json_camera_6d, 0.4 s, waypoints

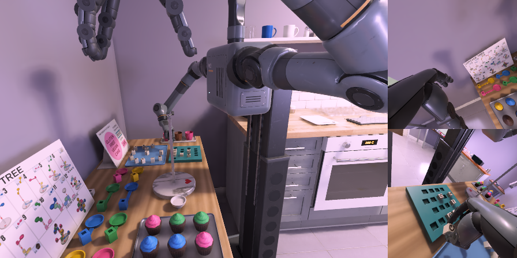R -154 74 1292, 4 95 31, 48 26 -84, 6, tips 16 30 123, 25 60 125, 6 45 63, -14 43 56. L -64 -108 261, 3 95 31, 97 -10 21, 96, tips 17 13 122, 29 -106 123, 6 -107 125, -18 -107 121. Base. Camera 549, -3 -95 -31
{"right": {"position": [-0.154, 0.074, 1.292], "rotation": [0.878, -0.186, 0.441, 0.477, 0.258, -0.840], "gripper": 0.006, "thumb": [0.016, 0.030, 0.123], "index": [0.025, 0.060, 0.125], "middle": [0.006, 0.045, 0.063], "ring": [-0.014, 0.043, 0.056]}, "left": {"position": [-0.064, -0.108, 0.261], "rotation": [-0.233, -0.299, 0.925, 0.972, -0.102, 0.212], "gripper": 0.096, "thumb": [0.017, 0.013, 0.122], "index": [0.029, -0.106, 0.123], "middle": [0.006, -0.107, 0.125], "ring": [-0.018, -0.107, 0.121]}, "base": [0.000, 0.000, 0.000]}

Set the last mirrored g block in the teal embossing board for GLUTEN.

{"right": {"position": [-0.132, 0.073, 1.296], "rotation": [0.997, -0.007, -0.078, -0.072, 0.310, -0.948], "gripper": 0.000, "thumb": [0.020, 0.042, 0.120], "index": [0.024, 0.050, 0.121], "middle": [0.006, 0.045, 0.063], "ring": [-0.013, 0.043, 0.056]}, "left": {"position": [-0.064, -0.107, 0.261], "rotation": [-0.233, -0.299, 0.925, 0.972, -0.101, 0.212], "gripper": 0.096, "thumb": [0.017, 0.013, 0.122], "index": [0.029, -0.106, 0.123], "middle": [0.006, -0.107, 0.125], "ring": [-0.018, -0.107, 0.121]}, "base": [0.000, 0.000, 0.000]}
